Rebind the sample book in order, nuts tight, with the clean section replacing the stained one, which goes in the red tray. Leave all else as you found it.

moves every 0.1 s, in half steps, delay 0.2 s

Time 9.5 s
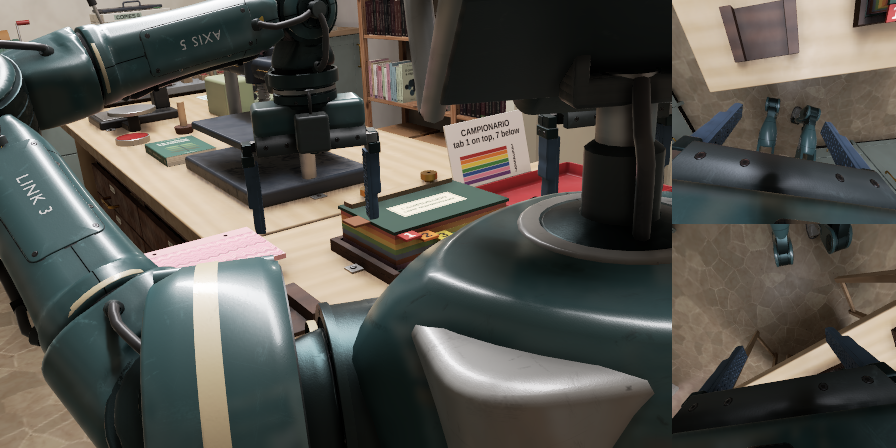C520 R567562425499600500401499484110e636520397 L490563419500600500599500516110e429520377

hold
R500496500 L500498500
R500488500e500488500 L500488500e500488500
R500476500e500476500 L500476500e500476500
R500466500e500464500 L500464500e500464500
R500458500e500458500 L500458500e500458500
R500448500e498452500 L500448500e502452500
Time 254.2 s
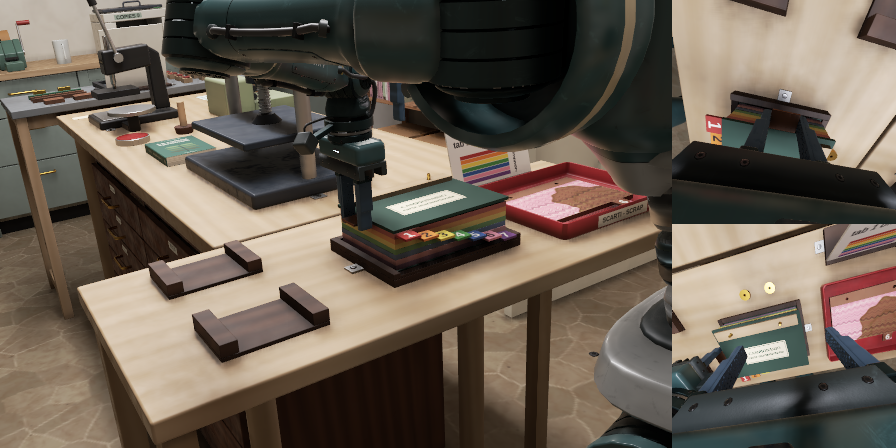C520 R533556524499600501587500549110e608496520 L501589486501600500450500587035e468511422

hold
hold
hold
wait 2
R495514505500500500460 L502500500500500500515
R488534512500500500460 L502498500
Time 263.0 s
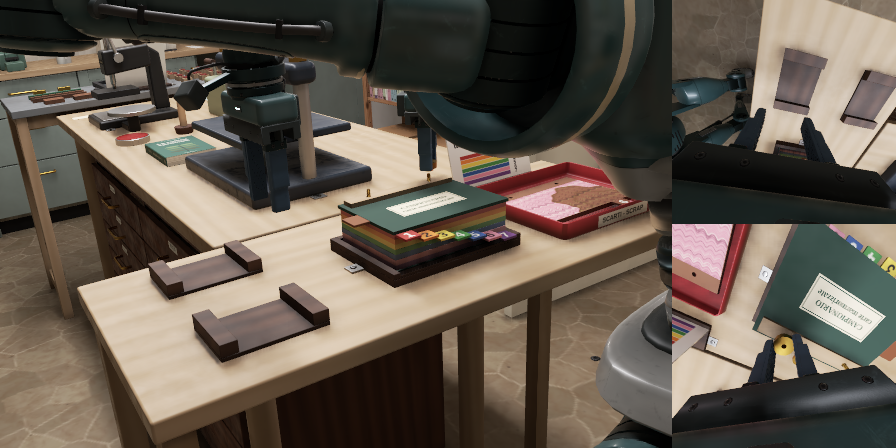C520 R531578522500600501468501405025e605510521 L476563440501600500450501587050e449498370

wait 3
R500500500
R500504500
R500508500
R500510500
R500510500
R500508500
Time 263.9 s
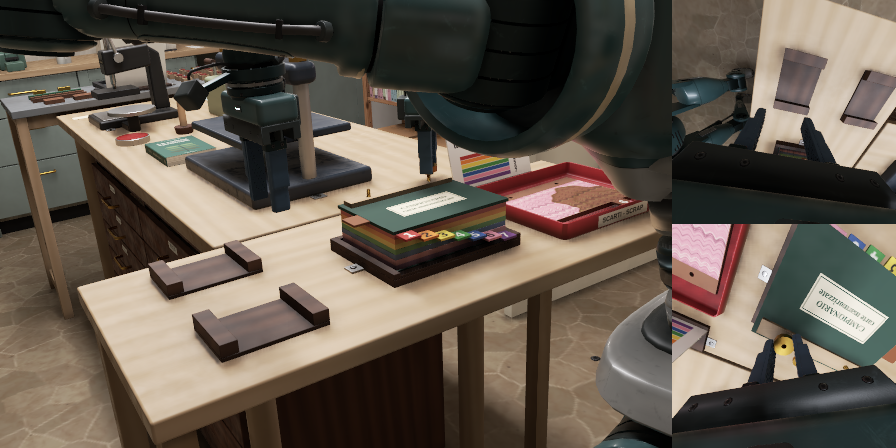C520 R531580522500600501468501405025e605511521 L476563440501600500450501587050e449498370

R500508500
R500510500
R500510500
hold
hold
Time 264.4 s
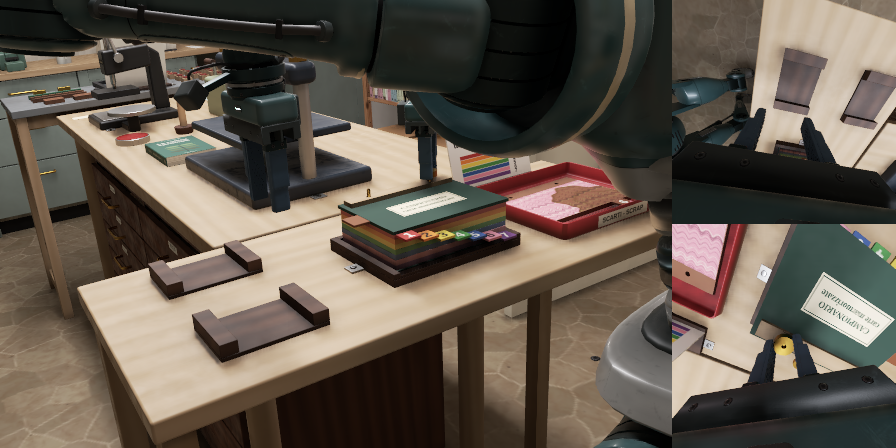C520 R531582522500600501468501405025e605512521 L476563440501600500450501587050e449498370

R500500500
hold
hold
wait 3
R500500498500526500500
R500500498500556502500
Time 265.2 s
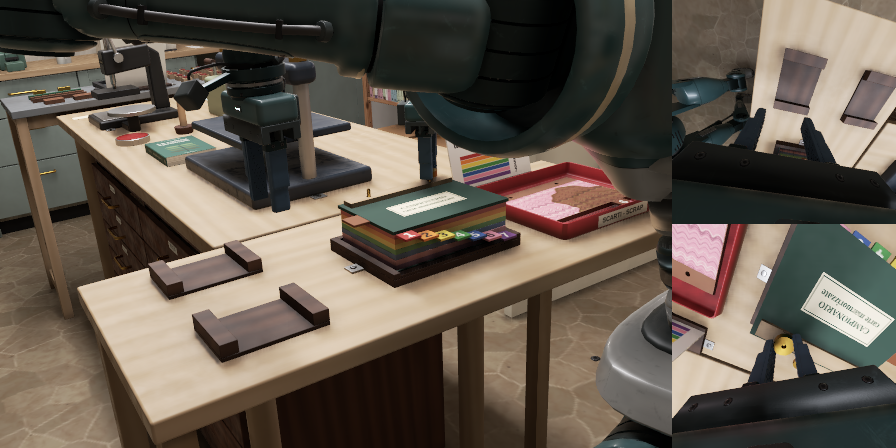C520 R531582522500600501468501405025e605512521 L476563440501600500450501587050e449498370

R500500498500582502500
R500500498500600502500
R500500498498608502500
R500500498498612502500
R500500498500612502500e500498500
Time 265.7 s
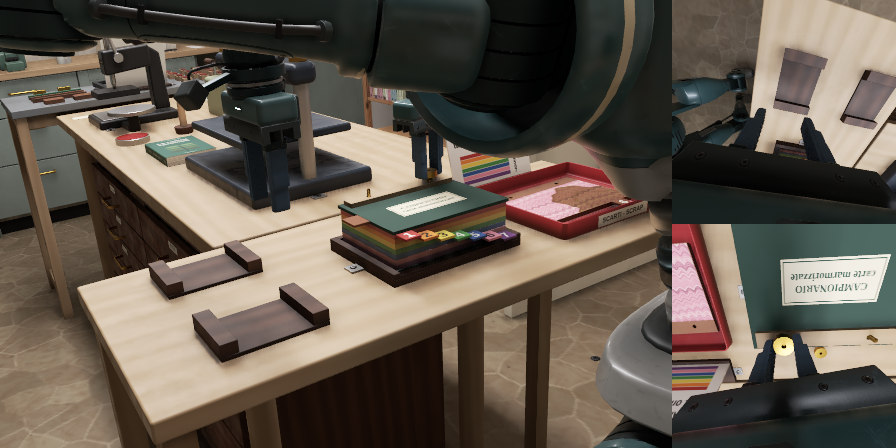C520 R531582522500600501418501443025e605512521 L476563440501600500450501587050e449498370

R500500498501612504500
R500500498501610504500
R498500498499610504500e502498500 Le500500498
R498500498499612504500
R498500498499610504500
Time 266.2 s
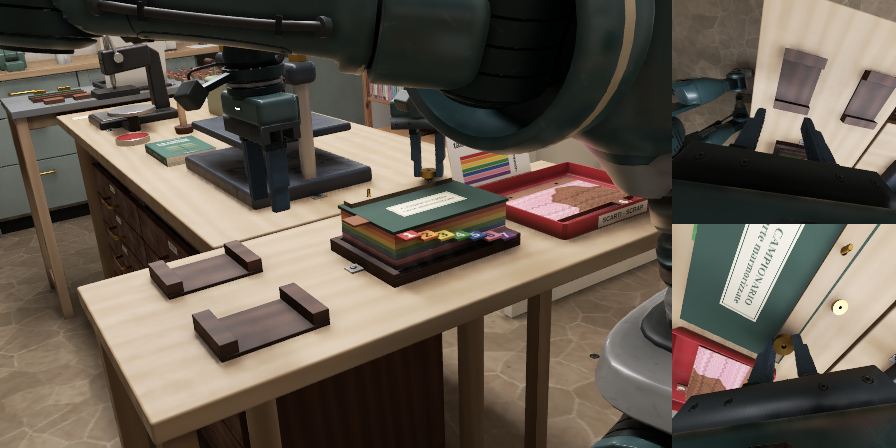C520 R531582522500600501407500538025e605513521 L476563440501600500450501587050e449497370

R498500498501612504500
R498500498501612504500
R498500498501610504500
R498500498501610504500e502496500 Le500500498
R498500500500610502500
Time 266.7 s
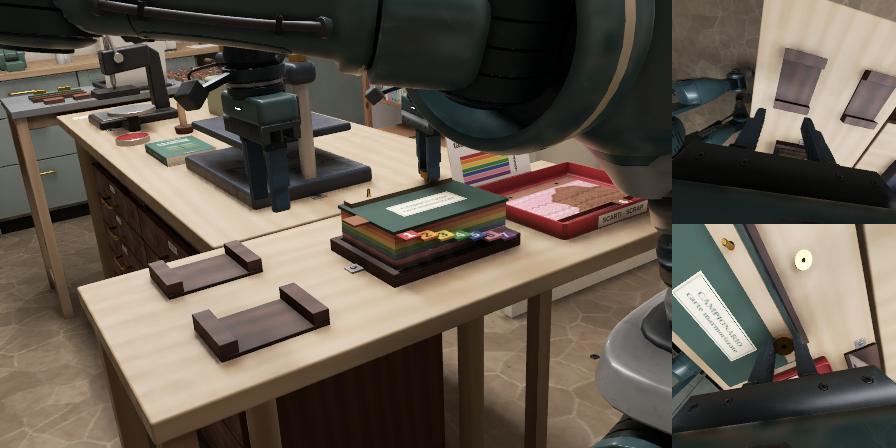C520 R531582522500600501481499598025e605513521 L476563440501600500450501587050e449497370

R498500500500610502500
R498500500500612502500
R498500500501612504500
R498500500501610504500
R498500500500610502500e498496500
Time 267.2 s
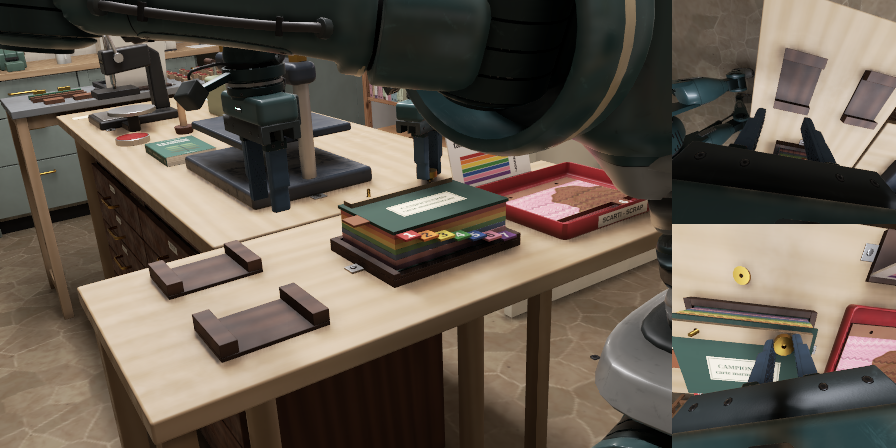C520 R531582522500600501572499570025e605513521 L476563440501600500450501587050e449497370

R498500500500610502500
R498500500501612504500
R498500500501612504500
R500500500501610504500
R500500500501612504500
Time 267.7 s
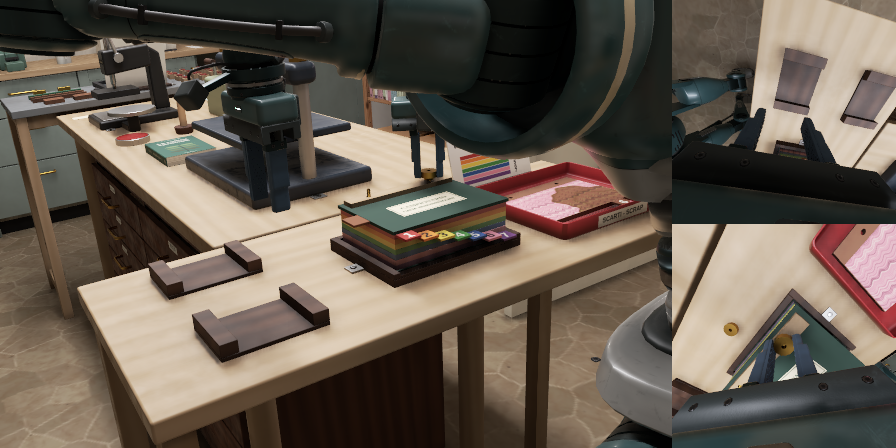C520 R531582522500600502598500478025e605513521 L476563440501600500450501587050e449498370

R500500500501610504500e500498500
R500500500501594504500
R500500500500572502500
R500500500500542502500
hold
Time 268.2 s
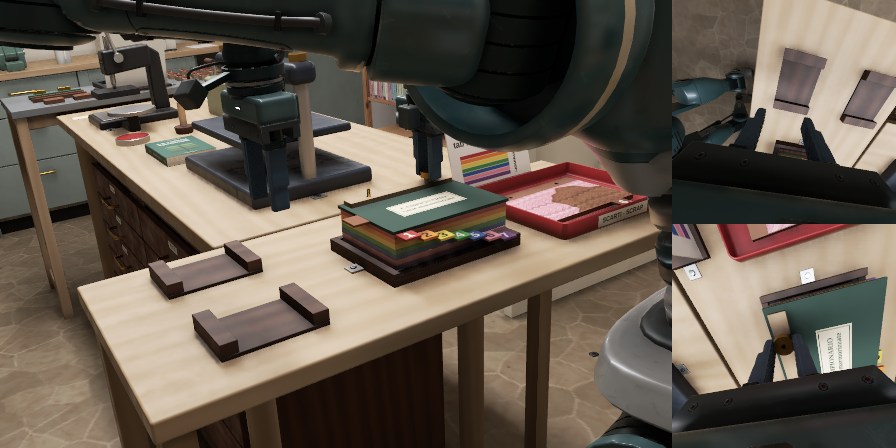C520 R531582522500600501542501409025e605513521 L476563440501600500450501587050e449497370

hold
hold
R500500500500496500510
R500500500500488500500
R500500500500468500500
R500500500500442500500
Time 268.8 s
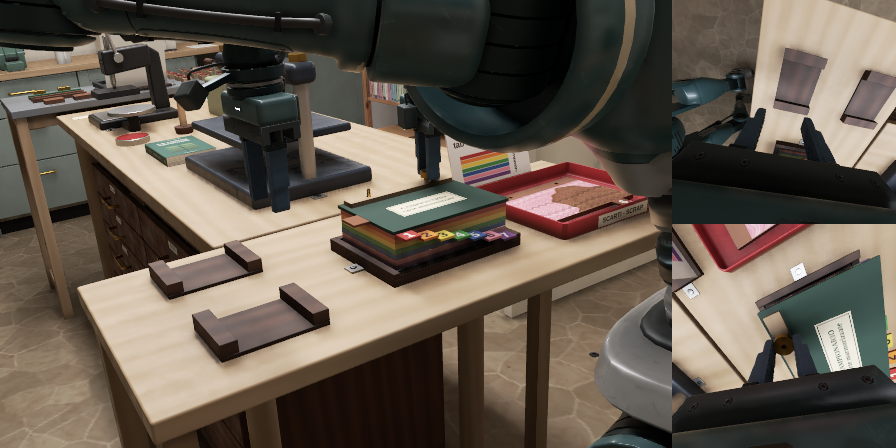C520 R531582522500600501532501405025e605514521 L476563440501600500450501587050e449497370

R500500500500416500500
R500500500500396500500
R500500500502386500500e500494500 Le502500500
R500500500502386500500
R500500500502386498500
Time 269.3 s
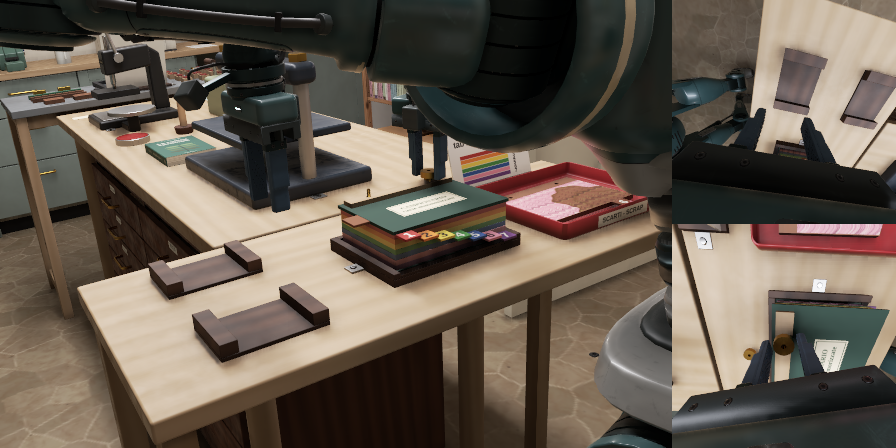C520 R531582522500600501579501438035e605514521 L476563440501600500450501587050e449497370

R500498500500386498500
R500500500500384498500
R500500500500386498500
R500500500502384498500e500494500
R500500500500386500500 Le498508498
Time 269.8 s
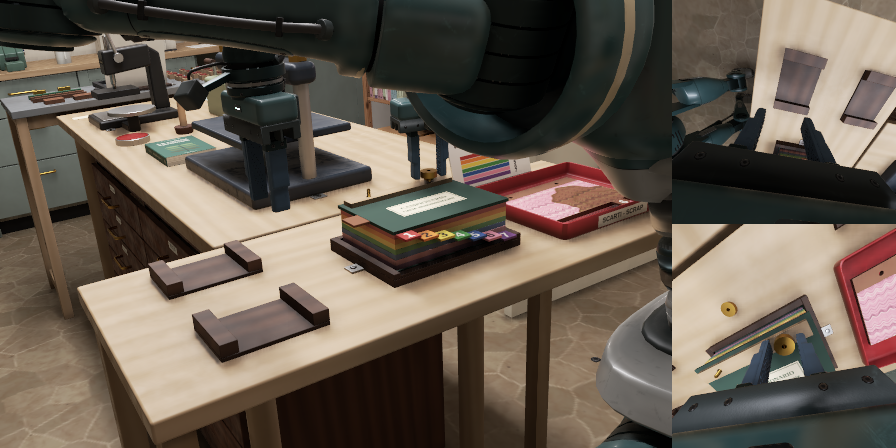C520 R531582522499600501594500535035e606513521 L476563440501600500450501587050e449497370

R500500500500384500500
R500502500500386498500
R498500500502386498500
R500500500502386498500
R500500500500384500500
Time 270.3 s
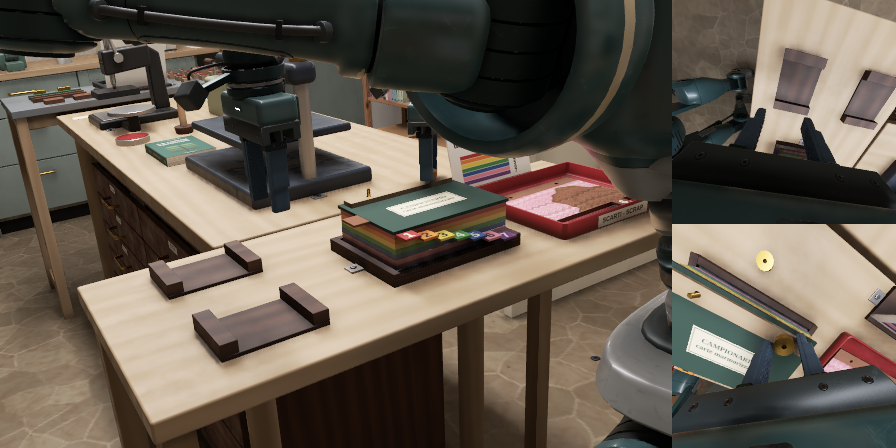C520 R531582522499600501518499598035e606513521 L476563440501600500450501587050e449498370

R500500500500384498500e500496500
R500500500500384498500
R500500498500384498500
R500500500500386500500
R500500502500386500500
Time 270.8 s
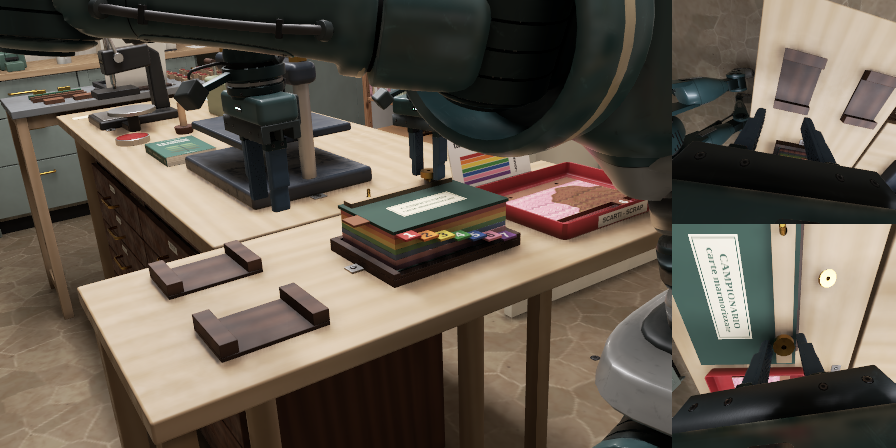C520 R531582522499600501425499566035e605513521 L476563440501600500450501587050e449498370

R500500500502386498500e500494500
R500500500502386498500
R500500500500386498500
R500500500500388498500
R500500500500402500500
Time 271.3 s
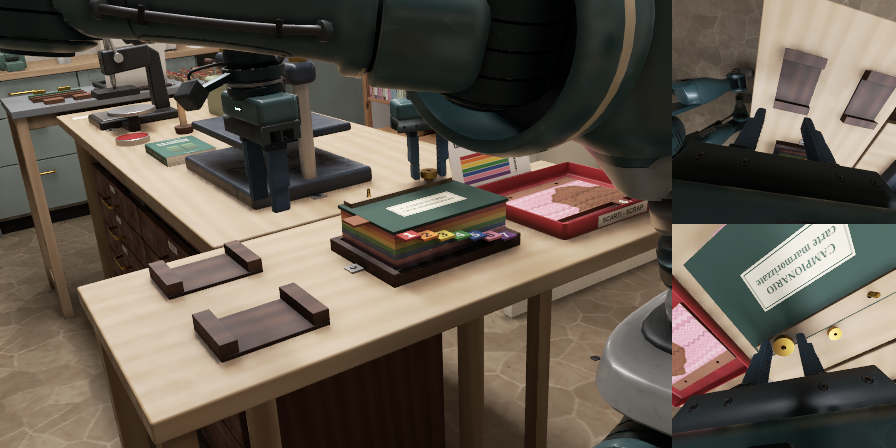C520 R531582522499600501405500470035e605512521 L476563440501600500450501587050e449498370

R500500500500424500481
R502500500500454500500
R500500500
R500500500500520500500
R500500500500554500500e498492500
